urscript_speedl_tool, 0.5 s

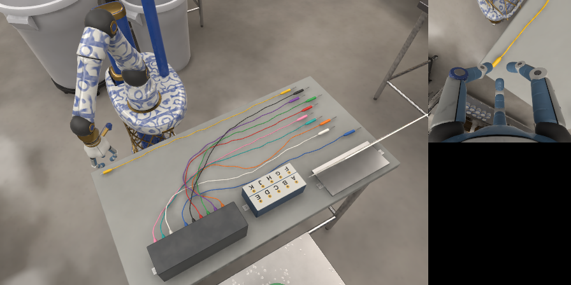R -471 1033 630, -5 100 8, 61 9 -78, 30, tips 0 -23 146, 20 11 146, -20 12 147. Base. Camera 2007, -3 83 56, 100 4 0

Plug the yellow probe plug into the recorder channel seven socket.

speedl(in_tool([-0.024, -0.010, 0.039, 0.01, 0.02, 0.06]), a=5)
rq_move(202)
set_thumb([0.000, 0.000, 0.000])
set_index([0.000, 0.000, 0.000])
set_middle([0.000, 0.000, 0.000])
set_base([0.000, 0.000, 0.000])
